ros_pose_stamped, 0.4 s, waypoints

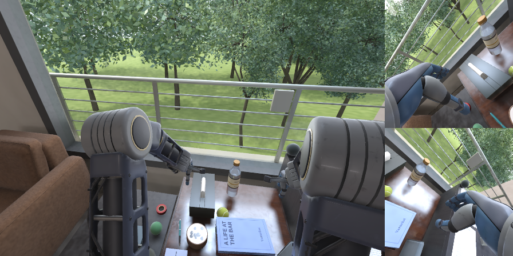R 661 -237 374, 0 0 -100, 98 -21 0, 41, tips 13 16 104, 18 68 105, 3 72 105, -10 73 102. L 739 133 315, 3 -4 -100, -100 -5 -3, 81, tips 13 10 103, 18 -89 104, 3 -89 105, -11 -90 102. Camera 151 15 921, 85 15 -51, 17 -99 0
right_pose: {position: {x: 0.6611, y: -0.2368, z: 0.3742}, orientation: {x: -0.777, y: -0.629, z: 0.001, w: 0.000}}
right_gripper: {position: 0.0415}
right_thumb: {thumb_x: 0.0132, thumb_y: 0.0162, thumb_z: 0.1042}
right_index: {index_x: 0.0176, index_y: 0.0683, index_z: 0.1051}
right_middle: {middle_x: 0.0034, middle_y: 0.0722, middle_z: 0.1048}
right_ring: {ring_x: -0.0105, ring_y: 0.0725, ring_z: 0.1022}
left_pose: {position: {x: 0.7387, y: 0.1325, z: 0.3153}, orientation: {x: 0.725, y: -0.689, z: 0.025, w: 0.003}}
left_gripper: {position: 0.0806}
left_thumb: {thumb_x: 0.0126, thumb_y: 0.0103, thumb_z: 0.1033}
left_index: {index_x: 0.0177, index_y: -0.0890, index_z: 0.1043}
left_middle: {middle_x: 0.0034, middle_y: -0.0895, middle_z: 0.1053}
left_ring: {ring_x: -0.0106, ring_y: -0.0901, ring_z: 0.1021}

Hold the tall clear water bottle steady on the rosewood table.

right_pose: {position: {x: 0.7730, y: -0.1795, z: 0.3601}, orientation: {x: -0.841, y: -0.542, z: 0.000, w: 0.002}}
right_gripper: {position: 0.0523}
right_thumb: {thumb_x: 0.0127, thumb_y: 0.0069, thumb_z: 0.1047}
right_index: {index_x: 0.0176, index_y: 0.0720, index_z: 0.1051}
right_middle: {middle_x: 0.0034, middle_y: 0.0717, middle_z: 0.1052}
right_ring: {ring_x: -0.0105, ring_y: 0.0723, ring_z: 0.1022}
left_pose: {position: {x: 0.8434, y: 0.0383, z: 0.2437}, orientation: {x: 0.743, y: -0.629, z: 0.202, w: 0.108}}
